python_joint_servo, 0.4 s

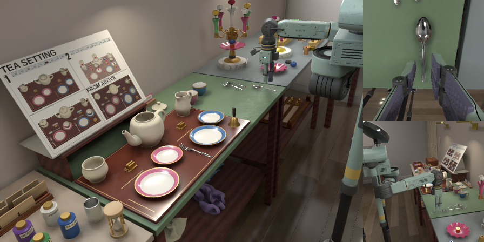R joints 103 100 -80 116 -77 95 18, 533 -296 56, 0 0 -100, -6 -100 0, 24. Torso joints 544. Base. Camera 120 1090 643, 49 -72 -49, -85 -51 -9
arm.servo_j([1.804, 1.740, -1.392, 2.030, -1.337, 1.652, 0.308])
arm.gripper.move(0.024)
torso.move(0.544)
base.move(0.000, 0.000, 0.000)

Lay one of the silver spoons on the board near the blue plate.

arm.servo_j([1.806, 1.704, -1.454, 2.053, -1.397, 1.611, 0.317])
